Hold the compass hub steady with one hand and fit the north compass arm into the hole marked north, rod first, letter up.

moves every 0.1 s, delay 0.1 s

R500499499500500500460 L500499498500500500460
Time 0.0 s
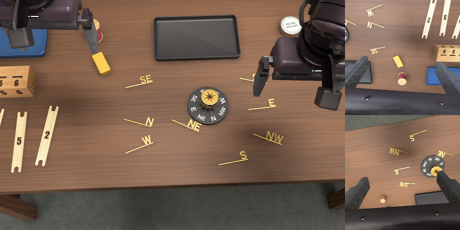C568 R548648323500600500400500503110e600565269 L449640340500600500400500503110e423563269

R497501498501497501460 L502502498500503500460
R493503497502492504460 L504507498500508500460
R486506495505483507500 L508516497500516500500
R478510493508475510500 L512524497500524500500
R472513492510470512460 L515529496500529500460
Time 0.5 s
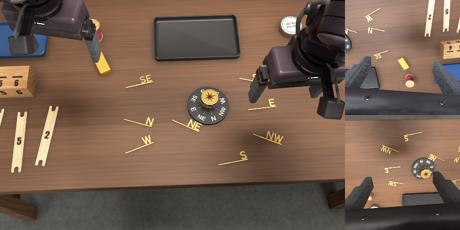C568 R542651321490599506403492478083e605568268 L452647340500600499403500526086e423565271

R470513492512467513460e518513496 L516531496501532500460
R469512492515466512460e517512496 L515532495501533500472e501514511
R468512491517467511472e515514498 L515532495500533500500e500519514
R468513491519468511500e513516499 L515532496500533500500e501521515
R469513491521468510500e512516500 L515533496500533500500e502521515
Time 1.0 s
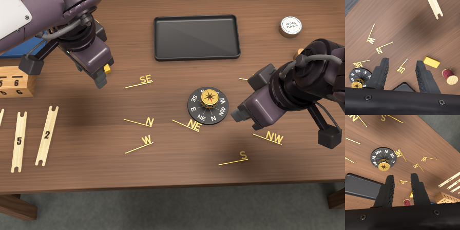C568 R526657318464592517433487427026e612573267 L460663338500600500432500574043e423570275

R469512491523469509500e509517503 L516533496500532500500e503523515
R469512491525471508500e506517505 L516532496500532500500e504523514
R469511491527472507500e503518506 L515532496500533499500e505523513
R470511491528474506500e501519509 L515532496501533499500e507521512
R470511491529475506500e498522511 L514532496501531500500e508522512
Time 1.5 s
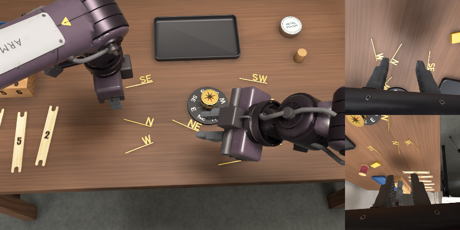C568 R509664313439574528483522404026e616582268 L468681337500600499489501599043e424582282

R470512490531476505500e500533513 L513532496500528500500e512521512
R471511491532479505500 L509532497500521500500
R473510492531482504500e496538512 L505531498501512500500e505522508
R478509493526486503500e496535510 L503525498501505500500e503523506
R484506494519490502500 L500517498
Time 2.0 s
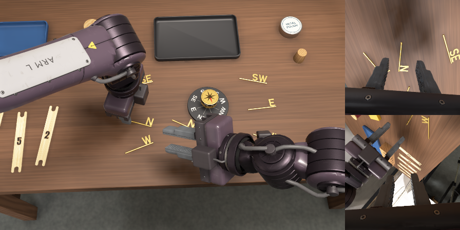C568 R493670309421550535514571430026e615598274 L473699336500600500528500596043e428593287

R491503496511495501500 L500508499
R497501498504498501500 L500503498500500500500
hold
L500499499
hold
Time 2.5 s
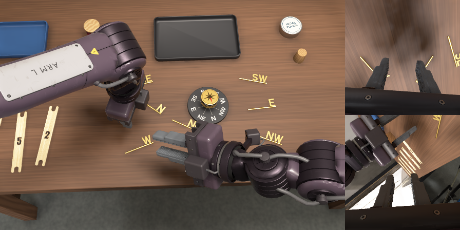C568 R490671308418544536517580442026e614604276 L473703335500600500528500596043e428597288

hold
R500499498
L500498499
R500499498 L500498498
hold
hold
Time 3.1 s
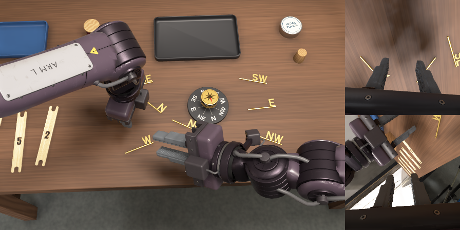C568 R490671308418544536517580442026e614604276 L473703335500600500528500596043e428597288

L501499500500501500500
L504499506500506500500
L508500512500512500500
L513500520500519500500
L517500525500523500500e532510511
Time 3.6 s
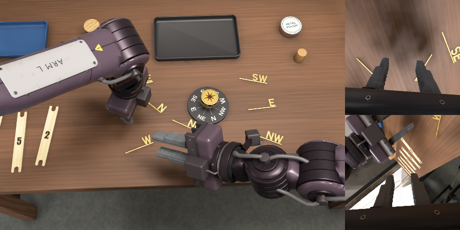C568 R490671308418544536517580442026e614604276 L475703338500600500537500593043e431597289

R500499499 L515501522500521500500
L511501515501515500500
L505499508501508500500
hold
hold
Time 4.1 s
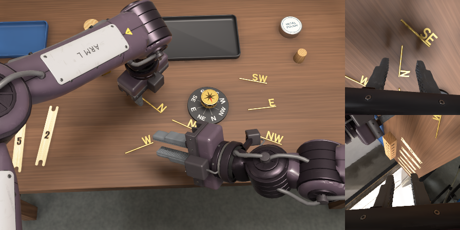C568 R490671308418544536517580442026e614604276 L482703349500600500564500577043e443599293

hold
L499507498500500500484
L498515498500500500480
L498518498
L498515499500501500500e502518502
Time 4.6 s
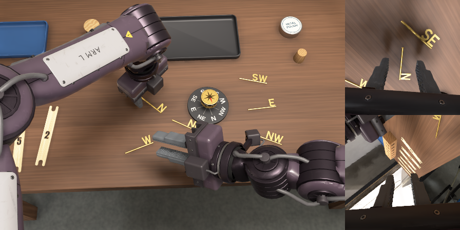C568 R490671308418544536517580442026e614604276 L481706348500600500565500576041e444601293

L499511498
L499507498
L500502499
hold
hold
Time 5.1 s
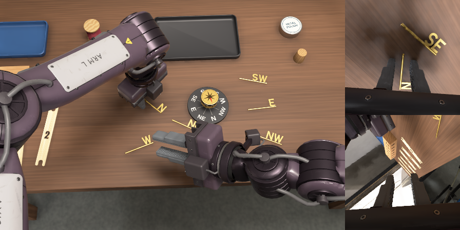C568 R490671308418544536517580442026e614604276 L481712348500600500565500576023e444606294

L500500499500500500476
hold
hold
hold
hold
hold
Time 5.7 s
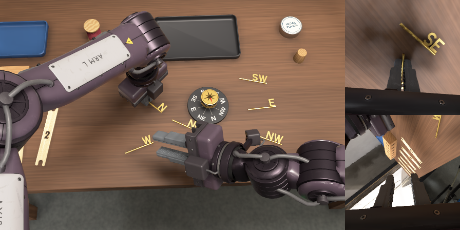C568 R490671308418544536517580442026e614604276 L481712349500600500565500576003e444607294

hold
hold
L499494498
L499487497
L500475498500500499500
L500467495498501499500
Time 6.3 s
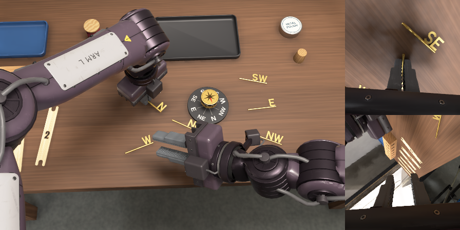C568 R490671308418544536517580442026e614604276 L481708348500600500565500576002e443605293

L499465485493505497500
L500466474487509494500
L500469462481512490500
L500471453476515486500
L500472451476516484500e503488499
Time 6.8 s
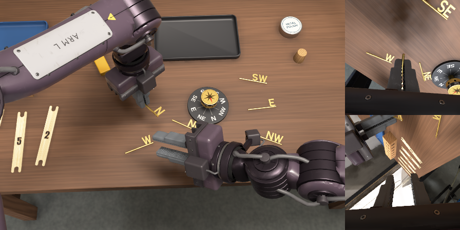C568 R490671308418544536517580442026e614604276 L481690335510597477576507564002e438596291

L500474454478515484500e510485500
L500480464483511487500e512487500
L501487475488507491500e511490500
L500493487494504496500
hold
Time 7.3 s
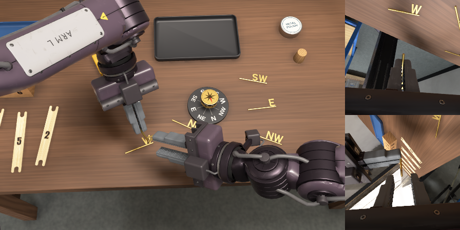C568 R490671308418544536517580442026e614604276 L481680317522581445589506544002e438588290

hold
hold
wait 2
L500500497
hold
hold
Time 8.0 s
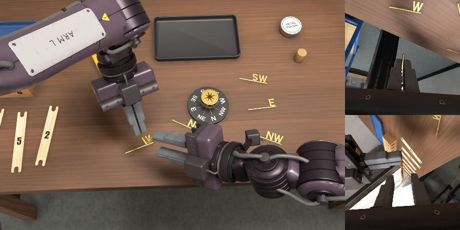C568 R490671308418544536517580442026e614604276 L481680317522580445590506544002e439588290

hold
R494502502
R489505504501500500500
R486507505
R486507505
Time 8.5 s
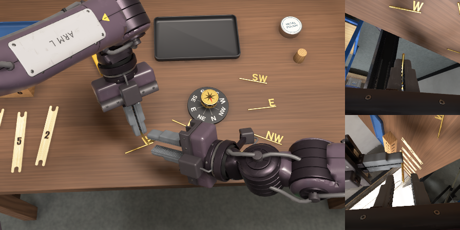C568 R487673309417543536517580442026e611605278 L481680317522580445590506544002e439588290

R489505504
R492503502
R496501500
hold
hold
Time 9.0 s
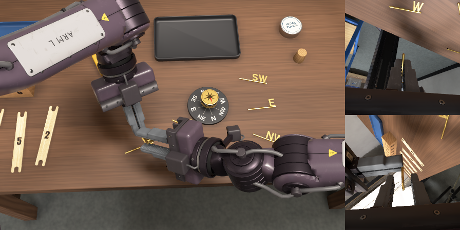C568 R482675311418543536517580442026e606608281 L481680317522580445590506544002e439588290

R501499499500500500474
hold
hold
L500500498
R500500499
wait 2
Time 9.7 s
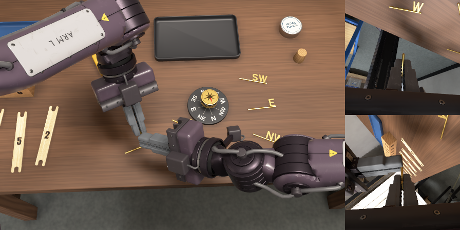C568 R482675311418544536517580442003e606608281 L481680317522581445590506544002e439588290

hold
L500499498499500499500
hold
hold
L500500498500500500513
hold
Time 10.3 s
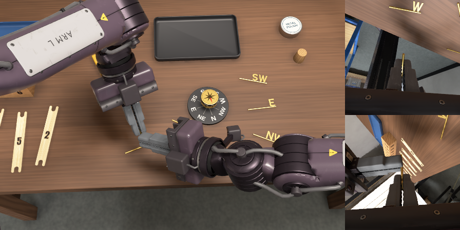C568 R482675311418544536517580442002e606608281 L481680317522580445590505544002e438588290

hold
hold
hold
L501499498
hold
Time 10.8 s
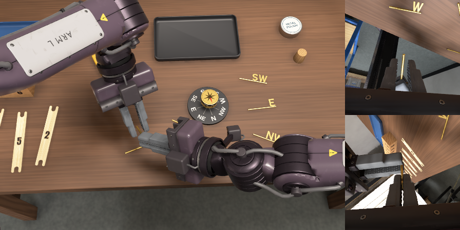C568 R482675311418544536517580442003e606608281 L481680317522580445590505544015e438588290

L499496500
R501500499501500500500 L498493503500500500540
R506502499505500497500 L499490507501501500540
R512505500510499492500e501494499 L502489510503502500537
R521509502519498486500e507498496 L512494513508503501500
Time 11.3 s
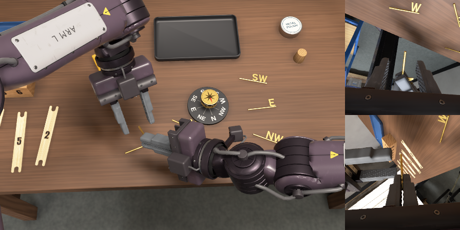C568 R484676311419545538520582447003e607608281 L480677319522581445590505543051e441586290

R529514502526497479500e513506492 L520502515512505501500e507500501
R535517503529496474500e516511490 L528508517515508501500e506502502
R537517503529495472500e515512489 L533512519517509502500e508503502
R538518503528494470500e514514488 L536514519518509503500
R538517503527494468500e515517487 L536513519518510503500
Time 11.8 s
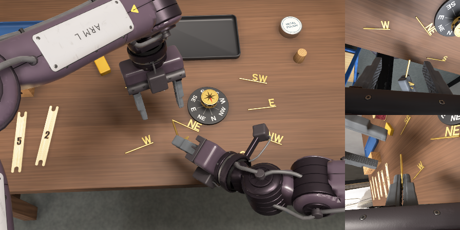C568 R501684313437553557560580492003e614610276 L494680329514593466595497532066e445586290

R538517503525494466500e511518489 L536513520519510503500
R538518502523493465500e510517489 L534513520518510504500
R536516502520493465500e508519489 L532511519517510505500
R533515502517494467500e505519491 L530510517516509505500
R525511501512495474500e502515494 L523508513512507503500
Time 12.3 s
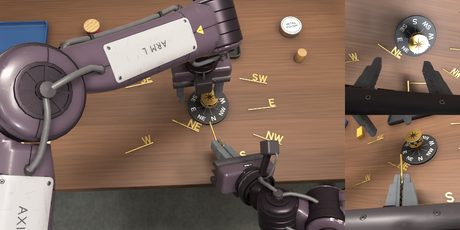C568 R522694315465557575594524526003e620620270 L513687340503600496599498511066e461587291

R516507500508497482500e499510498 L514505508508505502500
R507503500504498491500 L505502504505502501500e508507501
hold
hold
hold
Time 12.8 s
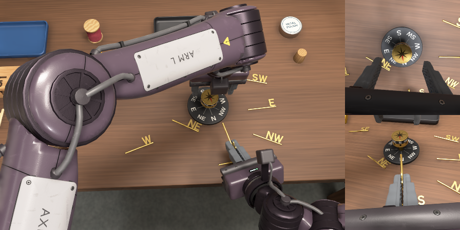C568 R528697316474556579595500531003e620624268 L519689344500600506600500506066e468589291

hold
hold
R498499498
L498499499
hold
hold
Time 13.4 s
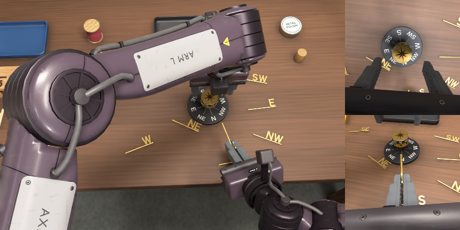C568 R528696316474556579595500531003e620624269 L519689344500600506600500506066e468589291

hold
R498502501 L499506499
R497505505 L499514500
R496507508 L498520501e504522504
R496508510 L499521502e503525504
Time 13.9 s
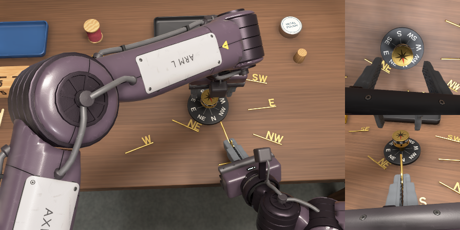C568 R528698318474556579595500531003e620625269 L519693344500600506600500506066e469591292

R496509510 L498520501e506519502
R495508509 L499517500e506517501
R496507508 L500514499e504517501
R497505506500501500500 L499511498e504515500
R498502503 L499505499
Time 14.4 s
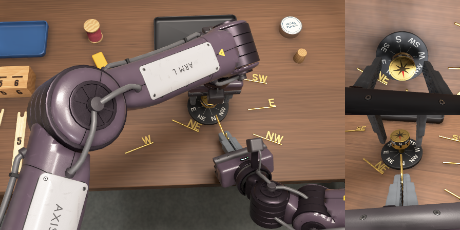C568 R526703323474556579595500531003e617627271 L519704345500600506600500506066e470601293

hold
L498499499
L498499499500501500460
L499499499500501500460
L499499499500500500460
